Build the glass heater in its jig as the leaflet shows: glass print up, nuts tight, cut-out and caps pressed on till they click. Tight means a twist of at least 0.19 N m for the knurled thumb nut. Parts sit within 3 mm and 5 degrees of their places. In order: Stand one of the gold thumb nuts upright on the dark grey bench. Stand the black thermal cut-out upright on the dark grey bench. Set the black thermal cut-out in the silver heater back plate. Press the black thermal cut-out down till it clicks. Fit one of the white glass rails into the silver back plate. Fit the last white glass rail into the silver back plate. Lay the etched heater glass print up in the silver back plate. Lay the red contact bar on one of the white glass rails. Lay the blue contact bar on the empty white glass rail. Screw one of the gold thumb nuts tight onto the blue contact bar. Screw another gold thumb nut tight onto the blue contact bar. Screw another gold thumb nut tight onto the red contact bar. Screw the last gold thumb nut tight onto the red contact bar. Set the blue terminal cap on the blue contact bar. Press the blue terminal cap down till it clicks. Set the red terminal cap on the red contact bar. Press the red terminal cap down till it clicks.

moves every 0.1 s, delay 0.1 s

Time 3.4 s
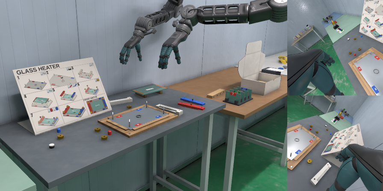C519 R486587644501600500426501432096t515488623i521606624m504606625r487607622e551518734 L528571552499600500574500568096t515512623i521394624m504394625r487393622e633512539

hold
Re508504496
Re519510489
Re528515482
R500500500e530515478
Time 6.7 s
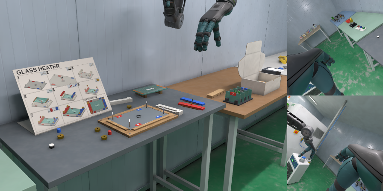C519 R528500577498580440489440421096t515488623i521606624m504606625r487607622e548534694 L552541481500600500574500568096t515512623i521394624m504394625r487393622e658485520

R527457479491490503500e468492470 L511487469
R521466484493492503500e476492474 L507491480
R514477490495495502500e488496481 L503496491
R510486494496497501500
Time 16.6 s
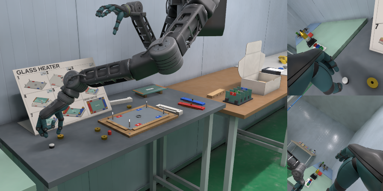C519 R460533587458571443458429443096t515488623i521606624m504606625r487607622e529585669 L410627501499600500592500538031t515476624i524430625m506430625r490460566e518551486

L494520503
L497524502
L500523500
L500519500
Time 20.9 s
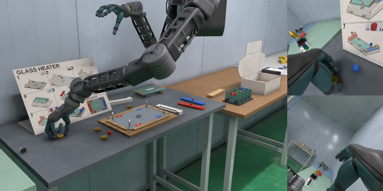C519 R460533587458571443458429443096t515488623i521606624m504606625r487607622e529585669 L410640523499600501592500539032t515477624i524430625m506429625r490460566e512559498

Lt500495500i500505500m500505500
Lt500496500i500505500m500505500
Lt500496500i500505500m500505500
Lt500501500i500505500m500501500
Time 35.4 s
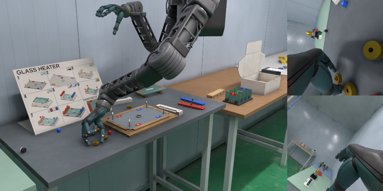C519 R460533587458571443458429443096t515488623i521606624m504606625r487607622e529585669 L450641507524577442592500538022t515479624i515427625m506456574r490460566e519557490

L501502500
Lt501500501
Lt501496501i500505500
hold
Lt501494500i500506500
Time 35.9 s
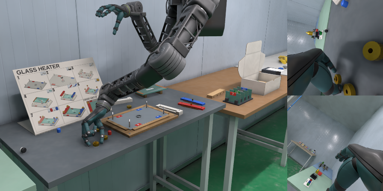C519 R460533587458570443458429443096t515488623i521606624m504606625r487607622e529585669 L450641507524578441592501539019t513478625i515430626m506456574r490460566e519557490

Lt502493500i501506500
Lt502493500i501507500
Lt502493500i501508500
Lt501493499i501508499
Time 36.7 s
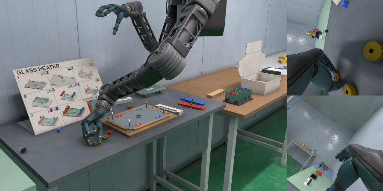C519 R460533587458570443458429443096t515488623i521606624m504606625r487607622e529585669 L449641507524578441592501538010t514471625i515436626m506456573r490460565e519557490

L502497501i502514496m500500497r500500497
L501492500m500500497r500500497
L500488499t502489497i502510497m500500497r500500497
L499488498503500501500t501493499i501507499m500500497r500500497
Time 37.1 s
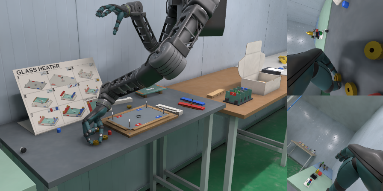C519 R460533587458571443458429443096t515488623i521606624m504606625r487607622e529585669 L450639507524578442592501538009t514471624i515437626m506456570r490460562e520556489

L499491498513500506500i501506499m500500497r500499498
L499494494523499510500
L500496492529499512500t501492498i501507498r500498499
L499497493530500513500t501491498i501509498e529475470
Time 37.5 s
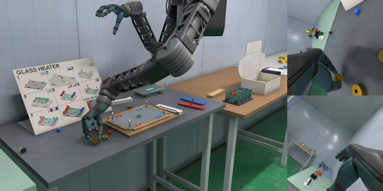C519 R460533587458570443458429443096t515488623i521606624m504606625r487607622e529585669 L449636506517590460592500539010t514471625i515436626m506456566r490459559e525552482

L499498494529500513500t501490497i501510497m500500499
L499498493529500513500t501489497i501511497m500499498r499499499
L499499493530500513500t501487496i502512496m500499498r499499498
L499500493530500513500t501486496i502513496m500499498
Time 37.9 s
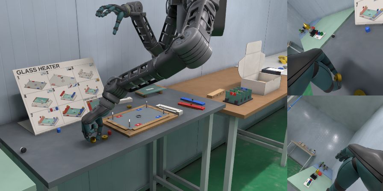C519 R460533587458570443458429443096t515488623i521606624m504606625r487607622e529585669 L448636505497600505592501539010t514471625i515437626m507455565r490457558e539541470

L499501492529500513500
L499501493529500513500m500500499r500500499
L498501493529500513500
L498502495530501513500t502488497i502511497
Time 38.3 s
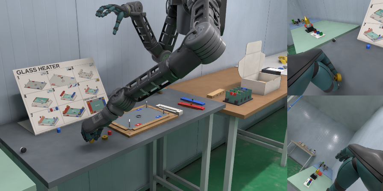C519 R460533587458571443458429443096t515488623i521606624m504606625r487607622e529585669 L447635504480587544592501540010t514471625i515437626m507455563r489457556e547539467

L499503496530501513500t502487496i502513496
L500504496526500511500t502488497i501511497
L500507497515500507500t502491498i501509498
L499510499t502493499i501506499m500500501r500500501
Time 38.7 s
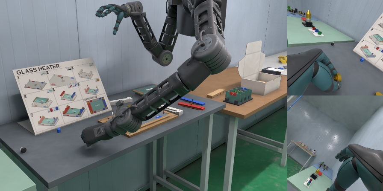C519 R460533587458571443458429443096t515488623i521606624m504606625r487607622e529585669 L446637503470564571592500539010t514471624i515436626m507455563r489457556e552549472

L499512500i501507498m500501502r500501502
L499510501m500501503
L500506500t501493498r500501502
hold
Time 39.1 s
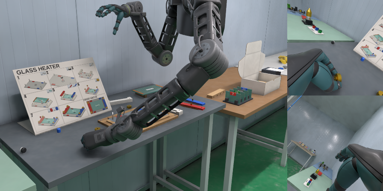C519 R460533587458571443458429443096t515488623i521606624m504606625r487607622e529585669 L446640503469563571592500539010t515471625i515436626m507456565r489458558e551552474

hold
hold
Lt500495499i501504499
Lt500499500i500501500
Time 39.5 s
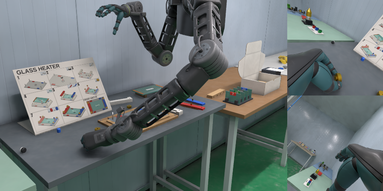C519 R460533587458570443458429443096t515488623i521606624m504606625r487607622e529585669 L446640503469563571592501539010t515471625i515436626m507456566r489458559e551552474

Lt500502500i500499500
Lt500504500i500497500
Lt500506500i500493500m500500501r500500501
Lt500507500i500492500m500501503r500501504
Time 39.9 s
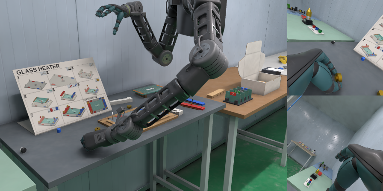C519 R460533587458571443458429443096t515488623i521606624m504606625r487607622e529585669 L446641503470564571592500539014t515474625i515434626m507456566r489458559e551552474

Lt500504500m500501505r500501505
Lm500500506r501501505
hold
Lm500500503r500500502
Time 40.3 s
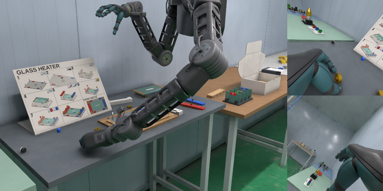C519 R460533587458571443458429443096t515488623i521606624m504606625r487607622e529585669 L446640503470563571592500539022t515479625i515427626m507457572r490459564e551552474

L500500501497500499500r500500501
L499498502487500494500i500501500
L498497504477500489500
L496495504471500488500
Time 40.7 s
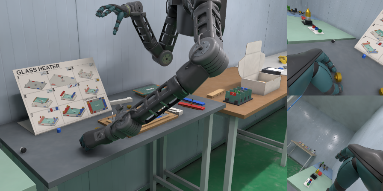C519 R460533587458571443458429443096t515488623i521606624m504606625r487607622e529585669 L446641503473573563592500539022t515479625i515427626m507457574r490459566e550550473

L498497504470500488500
L500498504471499487500
L500499505471499487500
L499499506471500486500
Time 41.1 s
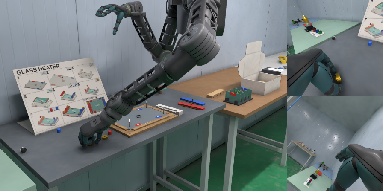C519 R460533587458570443458429443096t515488623i521606624m504606625r487607622e529585669 L446640503487595528592501540022t515479625i515427626m507457574r490459566e541540469

L499500507471501486500
L498500506470500487500
L498501506470500487500
L497501506470500487500
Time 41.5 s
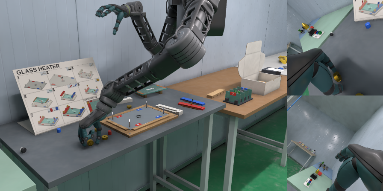C519 R460533587458571443458429443096t515488623i521606624m504606625r487607622e529585669 L446640504505599487592501539022t515479625i515427626m507457574r490459566e532543473

L498502505471500487500
L498502505471500487500e467519534
L498502504474500489500e470515533
L498501503484500494500
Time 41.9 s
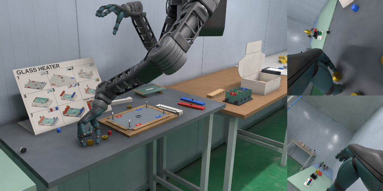C519 R460533587458571443458429443096t515488623i521606624m504606625r487607622e529585669 L446640505521583449592500538022t515479625i515427626m507457574r490459566e519551485

hold
hold
L500500499500500500500
L499500501
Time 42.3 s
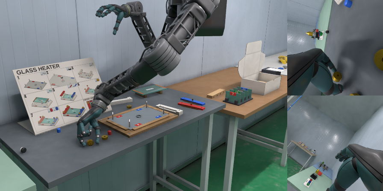C519 R460533587458570443458429443096t515488623i521606624m504606625r487607622e529585669 L445640505524577441592501538022t515479625i515427626m507457574r490459566e515553490

L498500502500499499500
L497500503
hold
hold
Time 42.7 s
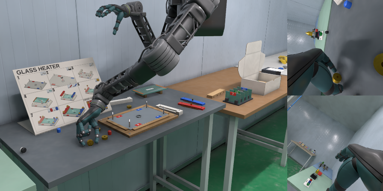C519 R460533587458571443458429443096t515488623i521606624m504606625r487607622e529585669 L445640506525577442592500539022t515479625i515427626m507457574r490459566e514554491

hold
L500500500
Lt500496500i500504500
Lt500494500i500506500
Lt500494500i500507500
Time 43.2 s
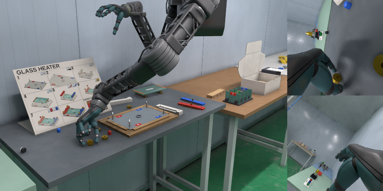C519 R460533587458571443458429443096t515488623i521606624m504606625r487607622e529585669 L445640506525577442592500539021t515479625i515428626m507457574r490459566e514554491

Lt500494500i500507500
Lt500495500i500507500
Lt499495500i500507500
Lt500496498i500505498
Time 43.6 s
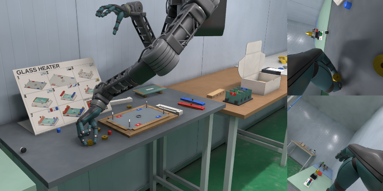C519 R460533587458571443458429443096t515488623i521606624m504606625r487607622e529585669 L445640506525577442592500539011t515472625i515436626m507457574r490459566e514554491

Lt500492497i501509496m500499498r500500498
Lt501487496i502512495m500500497r500500497
L500497500m500500497
L500492500i502511497m500500497r500500497
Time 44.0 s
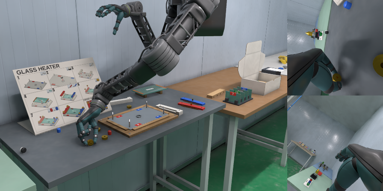C519 R460533587458571443458429443096t515488623i521606624m504606625r487607622e529585669 L445640506525577442592500539010t515472624i515438625m507456572r490459564e514554491

L500488500m500500497r500500497
L500487500m500500497
L500490499508500504500m500500497r500500497
L499494497519500509500
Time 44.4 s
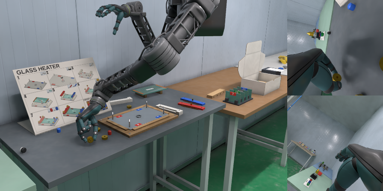C519 R460533587458570443458429443096t515488623i521606624m504606625r487607622e529585669 L445636506525577441592500539010t515472624i516437625m507456569r490459560e514552490

L500497493526499512500m500500497r500499497
L500498493529500513500
L500499495530500513500t502488497m500500497e529480472
L500500495530500513500m500499498r500499499
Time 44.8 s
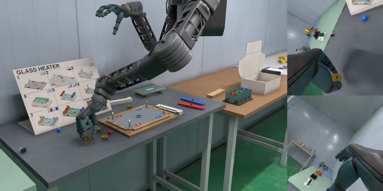C519 R460533587458570443458429443096t515488623i521606624m504606625r487607622e529585669 L444635505513594469592500539010t515472624i516437625m507456565r490459557e524547479

L499500495529500513500
L500501494529500513500
L500502494529500513500
L500502494529500513500
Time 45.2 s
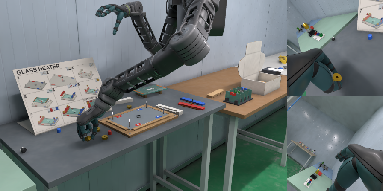C519 R460533587458570443458429443096t515488623i521606624m504606625r487607622e529585669 L443635505495599510592500540010t516472624i516437625m507455563r490458556e536540470

L499502495529500513500
L499503496530500513500
L499504496530501513500
L500505496529500513500
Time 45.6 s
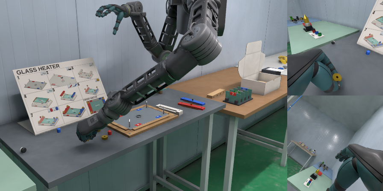C519 R460533587458570443458429443096t515488623i521606624m504606625r487607622e529585669 L442636504479585548592500540010t516472624i516437625m507455563r490458556e544541469

L500506497521500510500
L501510499
L499511500502500502500
L499512500
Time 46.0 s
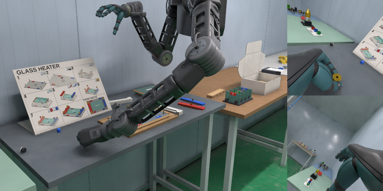C519 R460533587458571443458429443096t515488623i521606624m504606625r487607622e529585669 L442638504470564571592500539010t516472624i516437625m507455563r490458556e547550473

L500508501
hold
hold
L500500500t501489497i501510497m500500499r500499500
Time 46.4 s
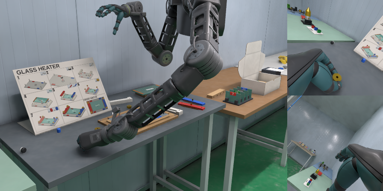C519 R460533587458571443458429443096t515488623i521606624m504606625r487607622e529585669 L442641504469564571592501540010t516472624i516437625m507455563r490458556e547553475

Lt500495499i500505499
Lt500501500i500499500m500500501r500501500
Lt500503500i500498500m500500501r500501500
Lt500505500i500496500
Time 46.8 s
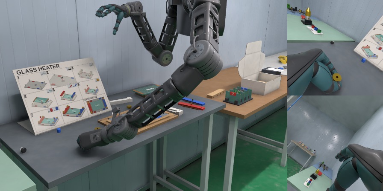C519 R460533587458571443458429443096t515488623i521606624m504606625r487607622e529585669 L442641504469564571592501540012t515473624i515436626m507455563r490458556e547553475

Lt500508500i500491500m500501503r500501503
Lt500506500m500501506r500501505
Li500495500m499501507r500501505
Lm499500506r500501506
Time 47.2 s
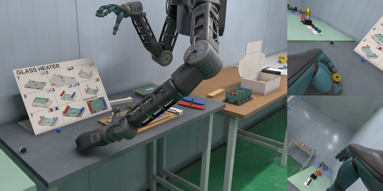C519 R460533587458571443458429443096t515488623i521606624m504606625r487607622e529585669 L442641504469564571592501540023t515480624i515427626m507457569r490459561e547553475

Lt500499500m500500505r500501505
Lm500500502
L500495500m500500502
L500488500
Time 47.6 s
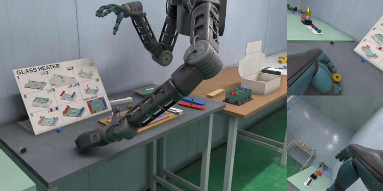C519 R460533587458571443458429443096t515488623i521606624m504606625r487607622e529585669 L442641504469564571592501540022t515479624i515427626m506457573r490460565e547553475

L500478500499499499500
L500469501498498497500
L498458506494494492500
L496450513488489486500
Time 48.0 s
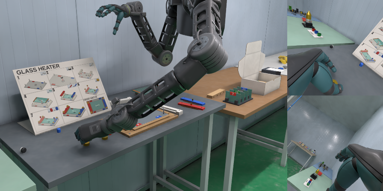C519 R460533587458570443458429443096t515488623i521606624m504606625r487607622e529585669 L442631504470566568591499542022t515479624i515427626m506457574r490460566e549547471

L496455524484486483500e487459485
L497468532482485482500
L497478539481486482500
L496486544479487481500e460525519
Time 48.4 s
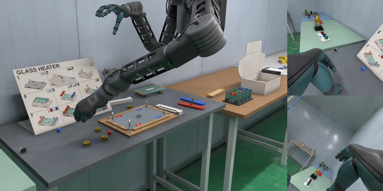C519 R460533587458570443458429443096t515488623i521606624m504606625r487607622e529585669 L440615513475586545579491560022t515479624i515427626m506457574r490460566e545533465

L494493549477487482500e445533531
L493498551477487484500e435531542
L493502548480490487500e439527547
L494506540484493490500e452522545
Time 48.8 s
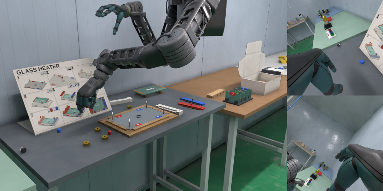C519 R460533587458571443458429443096t515488623i521606624m504606625r487607622e529585669 L439613533493599511564496577022t515479624i515427626m506457574r490460566e520546481

L497509527490496493500
L498509515494498496500
L499506505
hold
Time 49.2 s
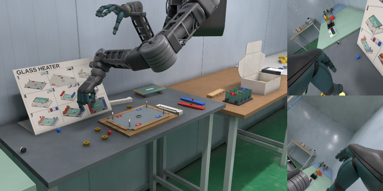C519 R460533587458571443458429443096t515488623i521606624m504606625r487607622e529585669 L438616540500600500561500580022t515479624i515427626m506457574r490460566e512550490

hold
L500500500
B503503500
B510508500
B521516500
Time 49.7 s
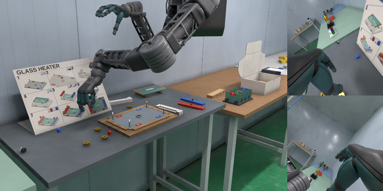C519 R459533586458571443458429443096t515488623i521606624m504606625r487607622e527585668 L437616540500600500561500579022t515479624i515427626m506457574r490460566e510551489

B530525500
B538532500
B545537500
B550541500
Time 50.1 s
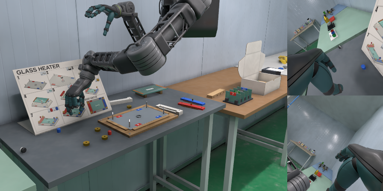C519 R445533573458571443458429443096t515488623i521606624m504606625r487607622e514585655 L423616527500600500561500579022t515479624i515427626m506457574r490460566e496551477

B553543500
B553544500
B552543499
B549540499
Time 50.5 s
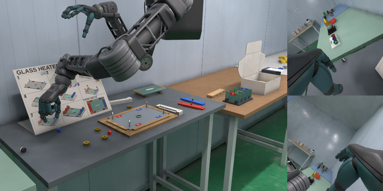C519 R424533554458570443458429443096t515488623i521606624m504606625r487607622e493585636 L402616507499600500561500579022t515479624i515427626m506457574r490460566e476551457

B543535500
B536530500
B528523500
B519516500
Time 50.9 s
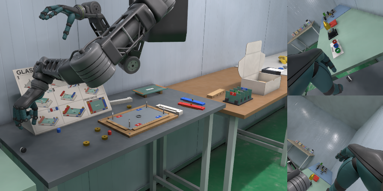C519 R410533541458570443458429443096t515488623i521606624m504606625r487607622e481585625 L389616495500600500561500579022t515479624i515427626m506457574r490460566e463551446

B509507500
hold
hold
hold
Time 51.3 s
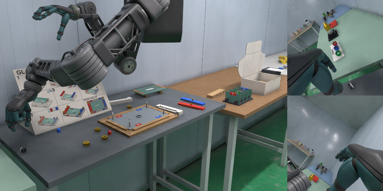C519 R407533538458571443458429443096t515488623i521606624m504606625r487607622e476585620 L385616492500600501561500579022t515479624i515427626m506457574r490460566e458551442

hold
hold
hold
hold
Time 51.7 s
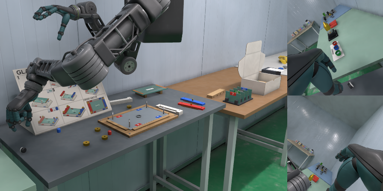C519 R407533538458571443458429443096t515488623i521606624m504606625r487607622e476585620 L385616492500600500561500579022t515479624i515427626m506457574r490460566e459551442

L496506502497497493500t500498500i500503500
L492513504493493486500t500496499i500505499
L487518507489490480500t499500500i500501500
L486520507487489478500t499500500i499500500
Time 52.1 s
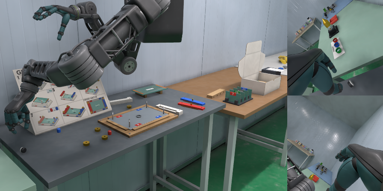C519 R407533538458571443458429443096t515488623i521606624m504606625r487607622e476585620 L383621493516598492554498584018t515477624i515430625m506457574r490460566e451553452

L488520507487490479500i500499500
L491516505489492483500
L494511502492495489500
hold
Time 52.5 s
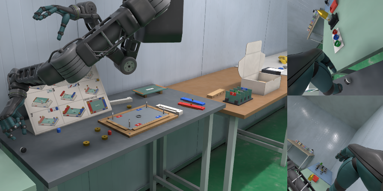C519 R407533538458571443458429443096t515488623i521606624m504606625r487607622e476585620 L380626495540590482544499590020t515478624i515429625m506457574r490460566e442554471

L500501499499499499500
hold
L500500500
L501503499500501501500
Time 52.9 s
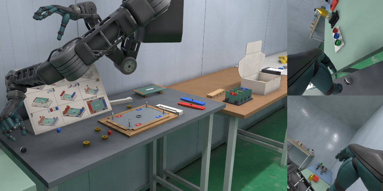C519 R407533538458570443458429443096t515488623i521606624m504606625r487607622e476585620 L380627495542589481543499590020t515478624i515429625m506457574r490460566e440554475

L504508497500503501500
L507513495500504500500
L507517495500503500500
L505518496500502500500
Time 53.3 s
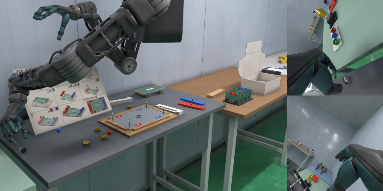C519 R407533538458571443458429443096t515488623i521606624m504606625r487607622e476585620 L382631493541589479546500589020t515478624i515429625m506457574r490460566e442555474

L503519498
L501518500500501500500
L500516500
L500511500
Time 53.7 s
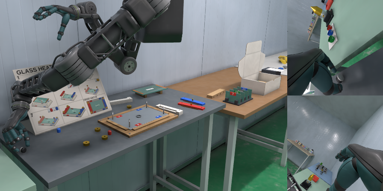C519 R407533538458571443458429443096t515488623i521606624m504606625r487607622e476585620 L383638493541589478547500588020t515478624i515429625m506457574r490460566e443557476

hold
hold
hold
Lt500495500i499504500
hold
